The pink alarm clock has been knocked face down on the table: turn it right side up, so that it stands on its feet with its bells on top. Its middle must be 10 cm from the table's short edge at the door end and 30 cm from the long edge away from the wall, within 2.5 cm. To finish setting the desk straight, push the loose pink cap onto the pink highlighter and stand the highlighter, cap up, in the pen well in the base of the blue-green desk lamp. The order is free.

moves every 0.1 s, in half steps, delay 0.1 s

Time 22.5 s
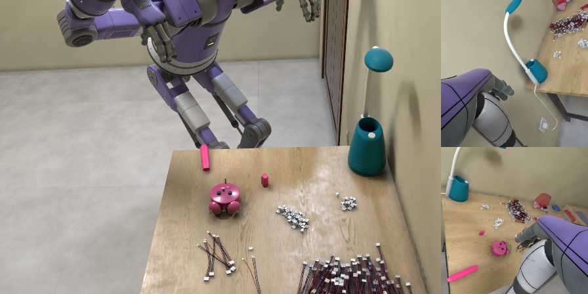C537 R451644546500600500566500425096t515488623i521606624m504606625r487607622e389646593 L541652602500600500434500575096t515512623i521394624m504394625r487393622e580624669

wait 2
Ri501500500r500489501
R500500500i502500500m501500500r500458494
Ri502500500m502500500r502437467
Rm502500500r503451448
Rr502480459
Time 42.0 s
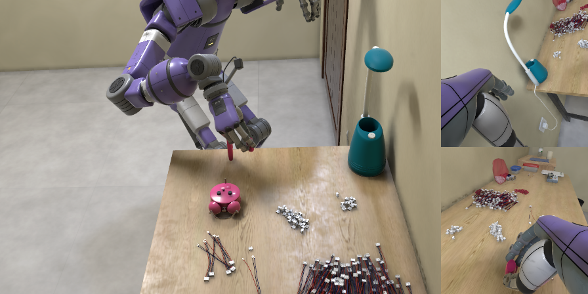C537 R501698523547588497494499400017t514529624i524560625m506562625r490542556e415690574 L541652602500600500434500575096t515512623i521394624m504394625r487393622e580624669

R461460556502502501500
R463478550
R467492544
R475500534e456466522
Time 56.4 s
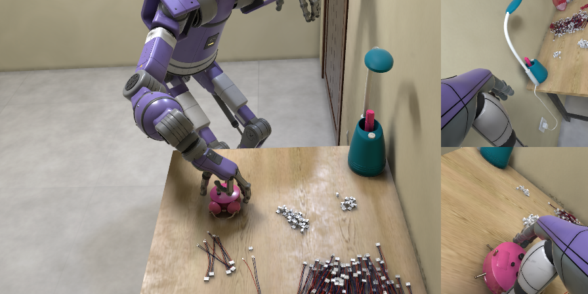C537 R486723495498600493597500475089t515496624i524599626m506602625r490540566e432686567 L541652602500600500434500575096t515512623i521394624m504394625r487393622e580624669

Rt500505500i500506498m500495500
Rt500505500m500495500
Rt500501500m500495500
Rm500495500
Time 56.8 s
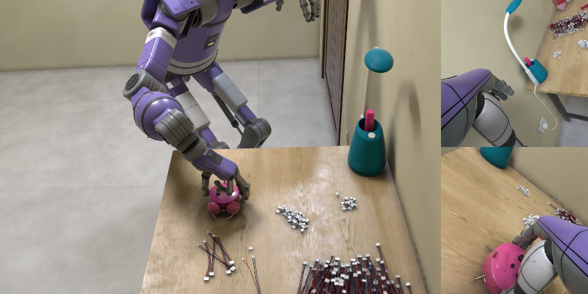C537 R486723495498600493597500475080t515502624i524599626m506596625r490540566e433686567 L541652602500600500434500575096t515512623i521394624m504394625r487393622e580624669

Rm501495500
Rm501495500
Rm500499500
Rt500513501i500498501m500495500r500500499
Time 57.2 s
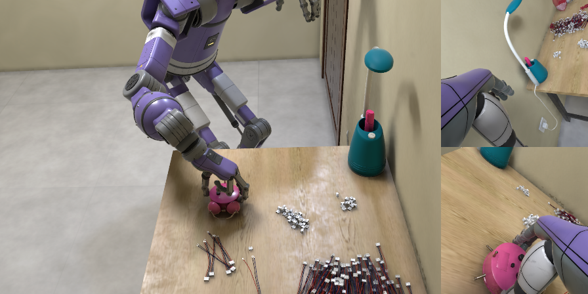C537 R486723495498600493597500475079t515501624i524599626m507590625r490540566e433686567 L541652602500600500434500575096t515512623i521394624m504394625r487393622e580624669

Rt501527499i499492502m500489499r500500497
Rt502537495i499486502m500483497
Rt501533496m500480497r500500497
R500496500t501533495i499488501m499478496r500500497
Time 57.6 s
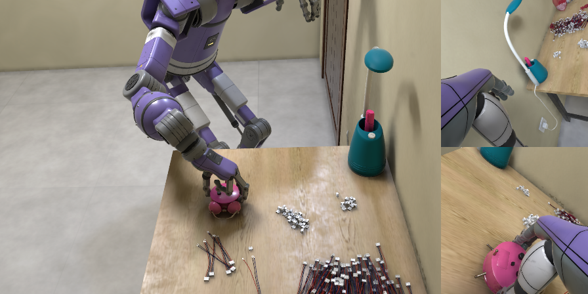C537 R486723495498600493597500475071t516507625i523595627m506592625r490540563e432686567 L541652602500600500434500575096t515512623i521394624m504394625r487393622e580624669

R502490501496502501500
R507484505491502501500r500501497
R512482513484502503500e465498509
R520480520477504505500r500501497e455500513
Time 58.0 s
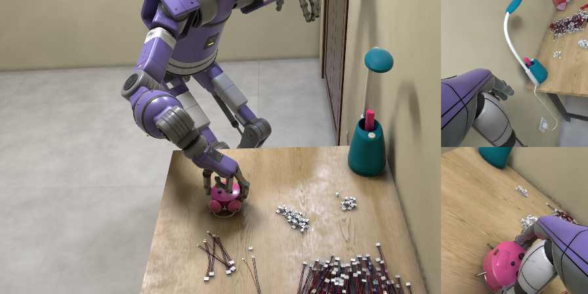C537 R487721495497599489597500474071t516507625i523594627m505591625r490541559e428686568 L541652602500600500434500575096t515512623i521394624m504394625r487393622e580624669

R525482524470504506500
R529486525468502507500
R530488528466502507500t500533495i500490502m501478497r500501499
R530488528466504507500
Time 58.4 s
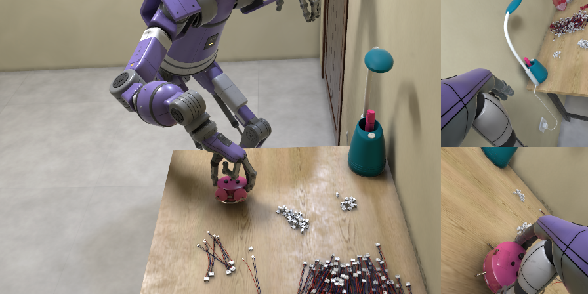C537 R492717500492594466596499472071t516507625i523594627m505591625r490542557e420687571 L541652602500600500434500575096t515512623i521394624m504394625r487393622e580624669

R530488528466504507500
R530490528466504507500
R528492527466504507500
R529494525465504509500
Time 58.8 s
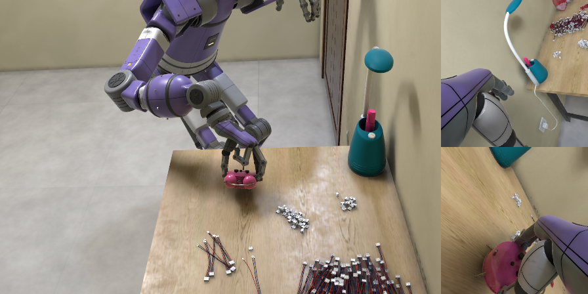C537 R498714505485581443595496469071t516507625i524595627m507591625r490542556e418689573 L541652602500600500434500575096t515512623i521394624m504394625r487393622e580624669

R529496525465504509500
R531502526463504508500
R530504523464504506500
R529506525463504508500
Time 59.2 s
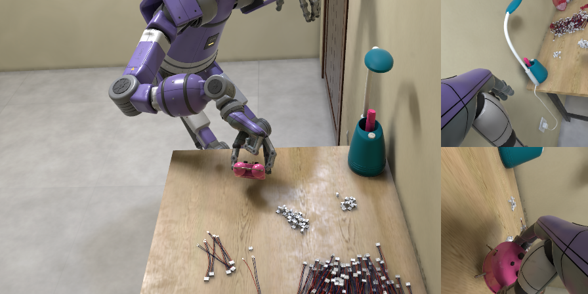C537 R505713510479562424594492468071t516507625i524595627m507591625r490542556e421696574 L541652602500600500434500575096t515512623i521394624m504394625r487393622e580624669

R529504525463504508500t499533494r500501499
R530504523463504508500
R530506523463504508500
R530506523463506508500
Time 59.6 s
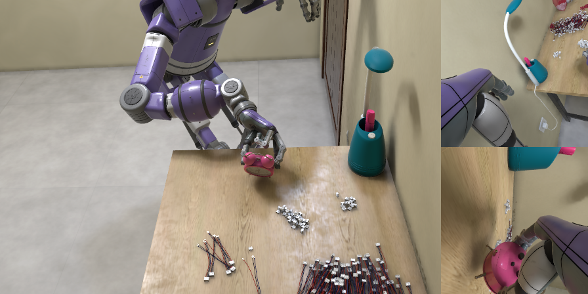C537 R511714515474538411594488468072t514506625i524595627m507591625r490543556e428705577 L541652602500600500434500575096t515512623i521394624m504394625r487393622e580624669

R530506523465506509500
R530506523465504509500e536530513
R528506523463504508500t502533495e534526512
R525506520466504507500
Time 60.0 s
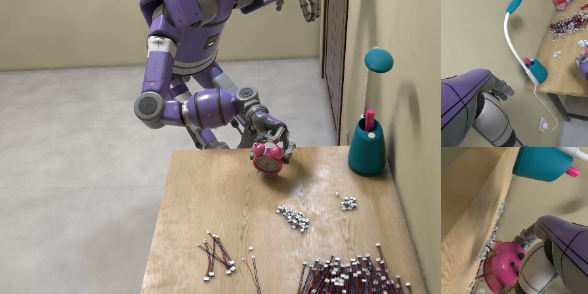C537 R517714520469512406593485468072t514506624i524595627m507591625r490543556e436713580 L541652602500600500434500575096t515512623i521394624m504394625r487393622e580624669

R522504516472502507500
R517502512479502505500
R510502508489502502500
R505500504495500502500
